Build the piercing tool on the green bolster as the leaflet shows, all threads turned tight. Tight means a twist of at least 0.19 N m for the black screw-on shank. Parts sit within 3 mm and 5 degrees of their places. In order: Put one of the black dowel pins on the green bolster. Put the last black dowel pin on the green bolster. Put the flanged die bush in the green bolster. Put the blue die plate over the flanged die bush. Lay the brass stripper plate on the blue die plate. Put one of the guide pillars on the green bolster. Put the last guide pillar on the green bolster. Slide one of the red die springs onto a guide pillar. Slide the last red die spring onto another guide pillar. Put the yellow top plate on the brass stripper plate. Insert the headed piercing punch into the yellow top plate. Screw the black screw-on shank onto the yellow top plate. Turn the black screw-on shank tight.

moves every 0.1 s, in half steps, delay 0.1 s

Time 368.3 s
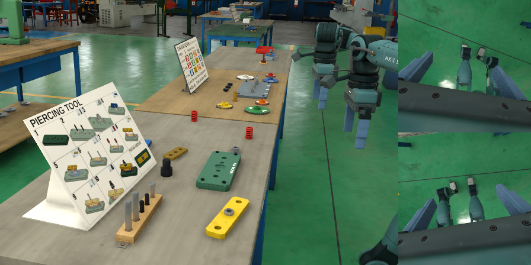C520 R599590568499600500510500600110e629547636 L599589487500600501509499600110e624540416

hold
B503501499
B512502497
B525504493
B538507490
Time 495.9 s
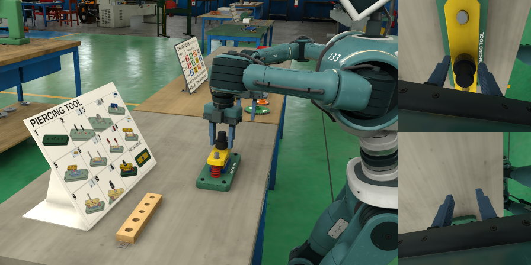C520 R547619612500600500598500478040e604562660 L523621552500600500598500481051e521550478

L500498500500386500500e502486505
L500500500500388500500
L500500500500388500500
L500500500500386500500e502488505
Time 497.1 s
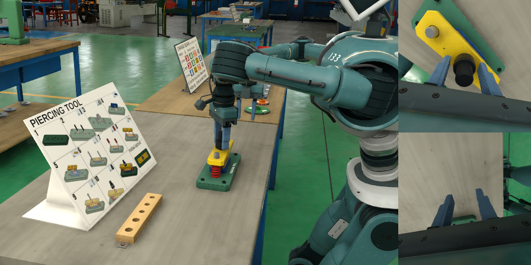C520 R547619612500600500598500478040e604562660 L523621552500600500446500584051e522543480

L500498500500386500500
L500500500500412500500
L498500499500454500500
hold
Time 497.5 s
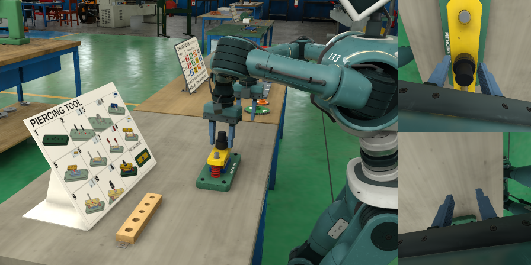C520 R547619612500600500598500478040e604562660 L523621552500600500408500539051e523541481

hold
L500500500499502502460
L500500500499502502460e502492505
L502500501500500500460
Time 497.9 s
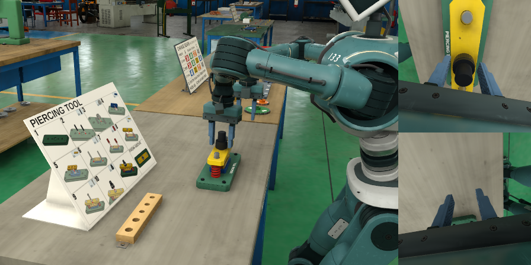C520 R547618612500600500598500478040e604562660 L523621551500600500408500538038e523541481

L500500500500500500460
hold
hold
L499500502500524500500
L499500502501568498500
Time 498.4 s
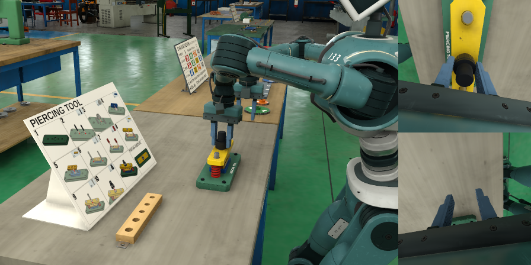C520 R547619612500600500598500478040e604562660 L523621551500600500410500543037e523541481

L499500502501600498500
L500500500500612500500e497512497
L502500501500614500500
L502500501498614499500
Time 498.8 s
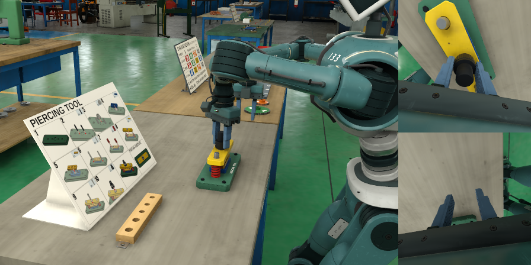C520 R547619612500600500598500478040e604562660 L523621552499600500455499589037e522543480

L500500500499614497500e498512499
L500500500499614497500
L500500500498614499500
L500500500500614500500e498510499
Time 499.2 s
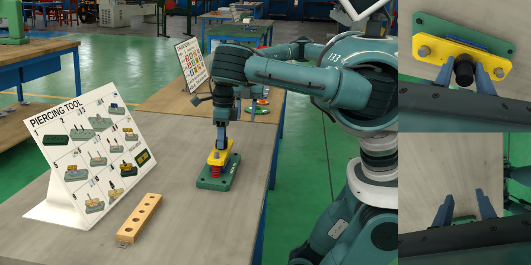C520 R547619612500600500598500478040e604562660 L523621552500600500533500594037e522546479

L500500500500616500500
L501500498500616500500
L501500498500614500500e499508497
L501500498500614500500
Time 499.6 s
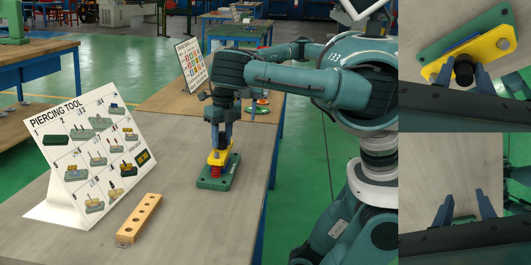C520 R547619612500600500598500478040e604562660 L523621552500600500592500540037e521548479

L501500498500614500500e500502500
L501500498500614500500
L499500497500614500500
L499502497500614500500
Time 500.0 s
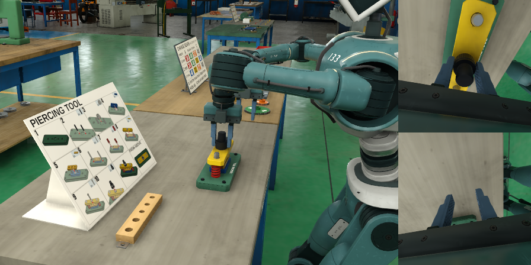C520 R547619612500600500598500478040e604562660 L523621552500600500592500461037e521550478

L499502497500614500500e499506497
L499502497500614500500
L499502497500614500500
L498502499500614500500e500502500
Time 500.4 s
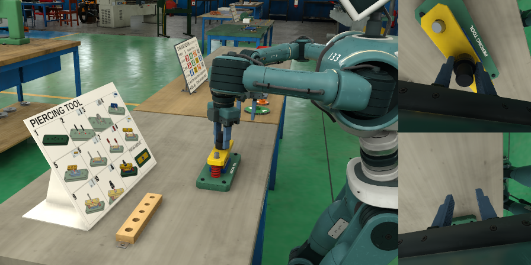C520 R547619612500600500598500478040e604562660 L523621552500600500535500406037e521552478

L498502499500614500500
L498502499500614500500
L498502499500614500500
L498502499500614500500e500502500
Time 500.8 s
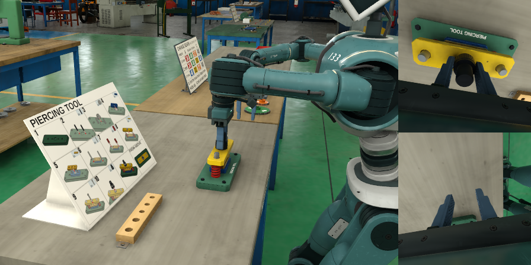C520 R547619612500600500598500478040e604562660 L523621552500600500448500415037e521553478

L498502499500614500500
L498502499500614500500
L498502499500590500500
L498502499500546500500
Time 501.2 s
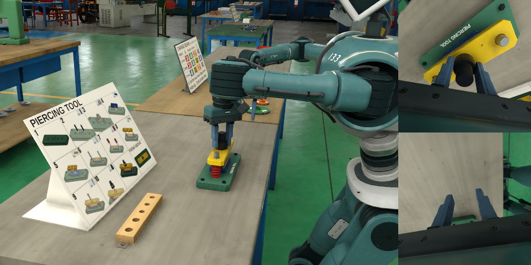C520 R547619612500600500598500478040e604562660 L523621552500600500405500469037e521554477

L498502499500514500500
hold
hold
L500502500500500500513
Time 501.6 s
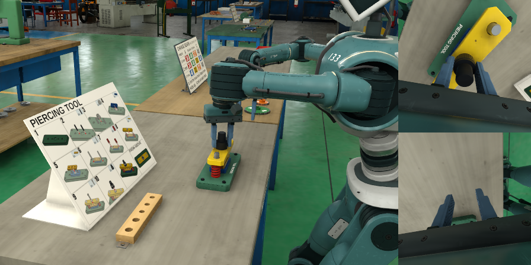C520 R547619612500600500598500478040e604562660 L523621552500600500402500480037e521554477

hold
hold
hold
L500498500500476500500e500494504
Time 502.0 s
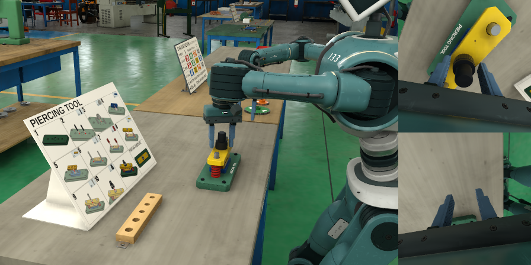C520 R547619612500600500598500478040e604562660 L523621551500600500402500481050e521554477

L500498500500436500500
L499500502500406500500e501490503
L500502500500396500500
L500498500499394502500
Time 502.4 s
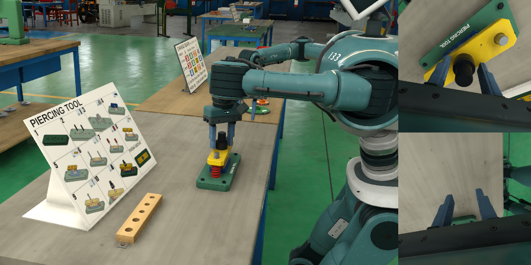C520 R547619612500600500598500478040e604562660 L523622552500600500422500438050e521553478

L500498500500392500500e500496500
L500500500500392500500
L500500500500394500500e500494504
L500500500500394500500
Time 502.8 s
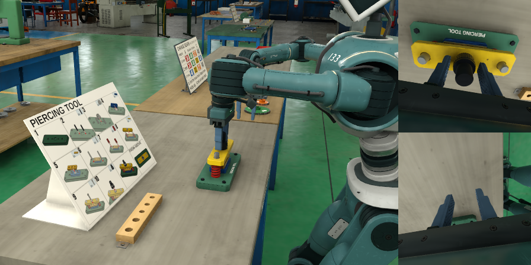C520 R547619612500600500598500478040e604562660 L523621551500600500487500401050e521552478

L500500500500394500500e501490503
L500502500500394500500
L502500501500394500500
L502500501500394500500e501492503
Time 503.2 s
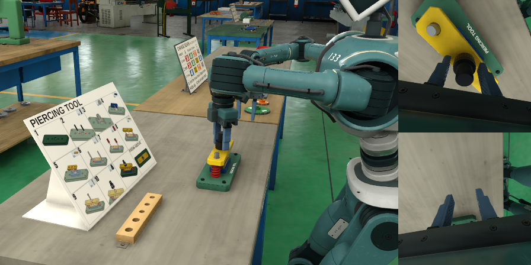C520 R547619612500600500598500478040e604562660 L523621552500600500565500424050e521551478

L500500500500392500500
L498498499500392500500
L500498500500394500500e501492503
L500500500500394500500
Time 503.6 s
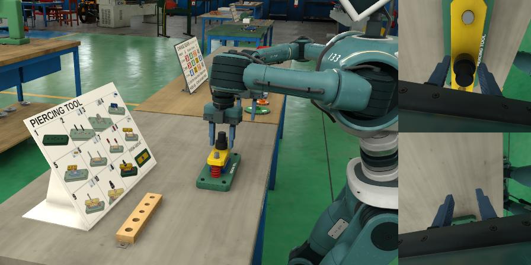C520 R547619612500600500598500478040e604562660 L523621552500600501598500481050e521549478

L500500500500394500500
L500500500500394500500e501492503
L500500500500394500500
L500500500500394500500e502488505
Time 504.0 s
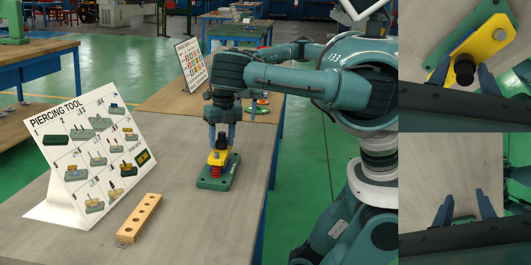C520 R547618612500600500598500478040e604562660 L523621552500600500584500554050e521548479

L500500500500394500500
L499500502500394500500
L500500500500394500500e502490505
L500500500500392500500
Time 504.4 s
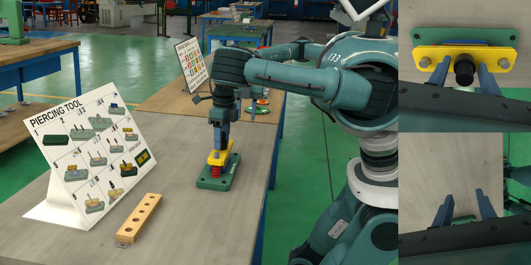C520 R547619612500600500598500478040e604562660 L523621552500600500524500597050e522546480

L500500500500394500500
L500500500500394500500e502488505
L500500500500394500500
L500498500500394500500
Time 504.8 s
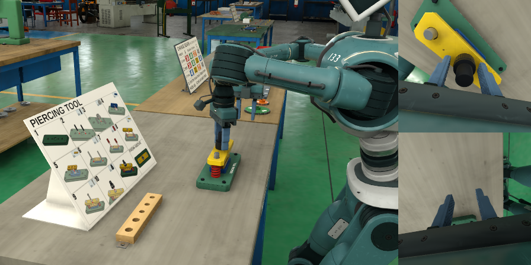C520 R547618612500600500598500478040e604562660 L523621552500600500442500582050e522543480

L500500500500394500500e503488503
L498500499500416500500
L500500500500456500500
hold
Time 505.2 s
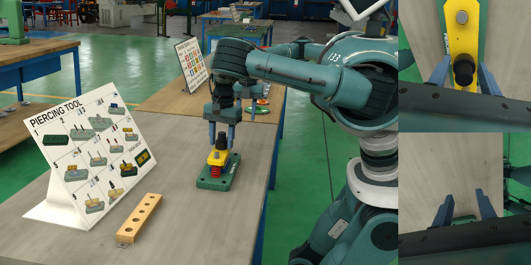C520 R547619612500600500598500478040e604562660 L523621552500600500408500539050e522542481

hold
L500500500500502500460
L500500500500500500460
L500500500500500500460
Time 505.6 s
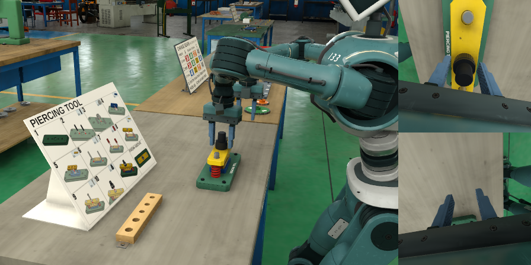C520 R547619612500600500598500478040e604562660 L523621552500600500407500538041e522542481

L500500500499500502463
hold
L500500500500500500500
L499500502500524500500
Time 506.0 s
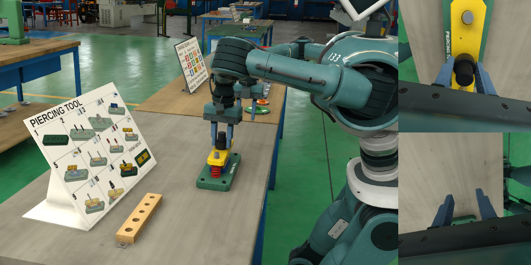C520 R547619612500600500598500478040e604562660 L523621552500600500407500538037e523542481

L499500502500568500500e499506497
L500500500500600500500
L500500500501612498500
L500500500501614498500e497510497
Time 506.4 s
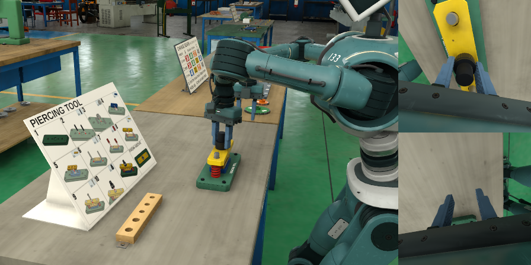C520 R547619612500600500598500478040e604562660 L523621552500600500446500584037e522544480

L500500500501614498500
L500500500500614500500
L500500500500614500500
L500500500499614497500e499508497
